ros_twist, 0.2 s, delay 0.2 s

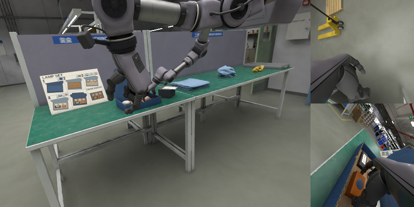R 331 -540 39, 5 -25 -97, 100 0 5, 42, tips 15 7 124, 24 82 125, 5 45 63, -12 43 55, -28 40 51. L 678 141 278, 31 -58 -75, 67 -43 61, 24, tips 15 -19 124, 23 -74 125, 5 -43 74, -11 -41 66, -27 -38 59. Base. Camera 760 548 410, -38 -86 -33, -90 43 -7

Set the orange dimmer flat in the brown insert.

right_twist: {linear: {x: 0.000, y: 0.000, z: 0.000}, angular: {x: 0.00, y: 0.00, z: 0.00}}
right_gripper: {position: 0.041}
right_thumb: {thumb_x: -0.008, thumb_y: -0.066, thumb_z: 0.002}
right_index: {index_x: 0.002, index_y: 0.054, index_z: 0.005}
right_middle: {middle_x: 0.000, middle_y: 0.000, middle_z: 0.000}
right_ring: {ring_x: 0.000, ring_y: 0.000, ring_z: 0.000}
right_little: {little_x: 0.000, little_y: 0.000, little_z: 0.000}
left_twist: {linear: {x: 0.000, y: 0.000, z: 0.000}, angular: {x: 0.00, y: 0.00, z: 0.00}}
left_gripper: {position: 0.024}
left_thumb: {thumb_x: 0.000, thumb_y: 0.000, thumb_z: 0.000}
left_index: {index_x: 0.000, index_y: 0.000, index_z: 0.000}
left_middle: {middle_x: 0.000, middle_y: 0.000, middle_z: 0.000}
left_ring: {ring_x: 0.000, ring_y: 0.000, ring_z: 0.000}
left_little: {little_x: 0.000, little_y: 0.000, little_z: 0.000}
cmd_vel: {linear: {x: 0.000, y: 0.000}, angular: {z: 0.00}}
